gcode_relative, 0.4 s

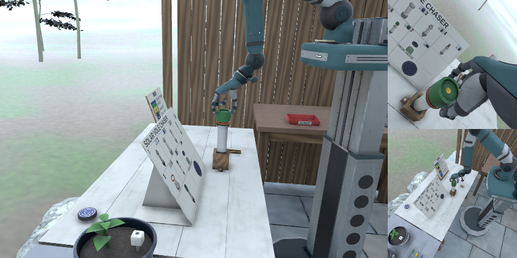R 456 -37 252, 0 0 -100, 99 -13 0, 40, tips 7 9 124, 24 84 126, 6 44 70. Base. Camera 674 1133 561, -8 -95 -31, -100 8 1

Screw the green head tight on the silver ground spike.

G91 G1 X0.0 Y0.0 Z0.0 A0.0 B0.0 C0.0 S8.1
M100 (thumb) 0.0 13.3 0.6
M100 (index) -0.1 -13.5 -0.5
